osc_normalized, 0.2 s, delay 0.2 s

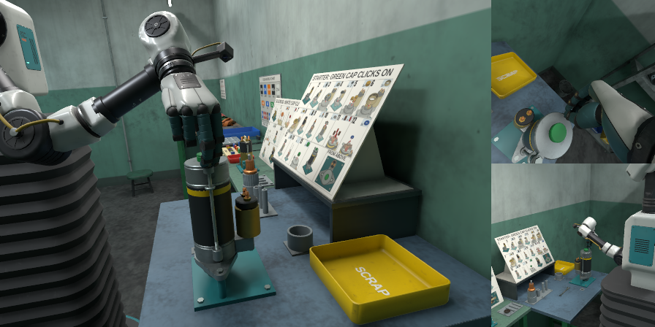R 487 -487 252, 2 -2 -100, 25 -97 2, 0, tips 20 39 124, 24 51 124, 6 53 124, -10 40 59, -21 40 53. Base. Camera 460 -960 361, 17 95 -25, 98 -20 -7

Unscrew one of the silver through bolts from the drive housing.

[0.001, 0.001, 0.003, -0.017, 0.008, 0.620, 1.00, -0.009, -0.002, -0.001, 0.000, 0.000, 0.000, 0.000, 0.000, 0.000, 0.001, 0.005, -0.006, 0.000, 0.000, 0.000, 0.000, 0.000, 0.000]
